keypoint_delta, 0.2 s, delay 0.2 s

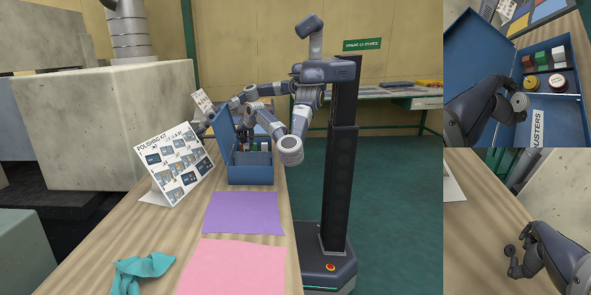R -211 571 1551, -1 100 0, -100 -1 -8, 27, tips 16 18 106, 16 76 108, 6 44 74, -10 40 66, -21 39 60. L 100 459 1239, 0 100 0, 42 0 -91, 41, tips 15 -18 124, 24 -73 125, 6 -73 125, -11 -43 56, -22 -42 51. Base. Camera 603, -3 35 94, 100 8 0

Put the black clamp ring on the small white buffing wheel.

R500501498495499500504499501t500500500i500500500m500500500r500499500l500500500 L493515570494499513505499486t501485497i499508498m500507498r500500500l500500500 B500500500
